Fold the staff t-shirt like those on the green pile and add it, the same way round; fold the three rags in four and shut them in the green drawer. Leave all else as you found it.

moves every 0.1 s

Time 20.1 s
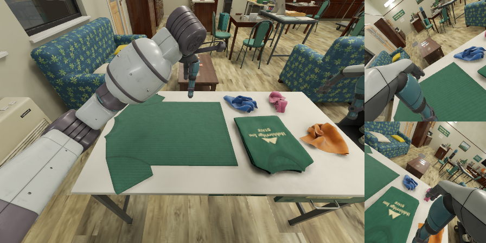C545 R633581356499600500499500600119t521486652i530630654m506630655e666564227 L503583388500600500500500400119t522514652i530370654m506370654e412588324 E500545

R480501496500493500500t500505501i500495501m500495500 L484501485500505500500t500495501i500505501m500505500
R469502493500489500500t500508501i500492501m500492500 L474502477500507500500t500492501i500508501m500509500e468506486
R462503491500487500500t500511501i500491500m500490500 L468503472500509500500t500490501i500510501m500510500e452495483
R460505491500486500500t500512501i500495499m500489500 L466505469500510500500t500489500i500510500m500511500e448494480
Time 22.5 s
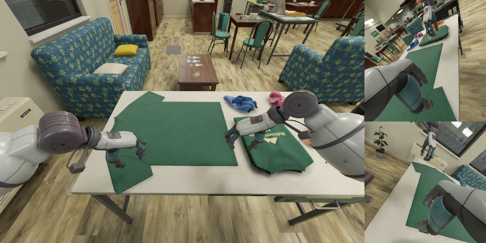C545 R556629341500600500401500517050t522523653i530593655m506593654e647600252 L445629323500600500420500440050t521477653i530407654m506407654e333583243 E500545

R487541498500489500500 L494541485500505500500
R490538499500490500500 L496539488500504500500
R492533499500492500500 L497534491500503500500
R495525499500494500500 L498525494500503500500
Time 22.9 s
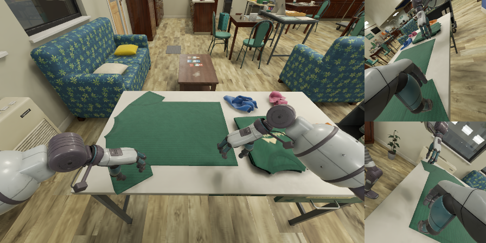C545 R552644340500600500400500503050t522523653i530593655m506593654e642608253 L444644318500600500417500445050t521477653i530407654m506407654e332583237 E500545

R497517499500496500500 L499517495
R499509500 L500509497
hold
hold
hold
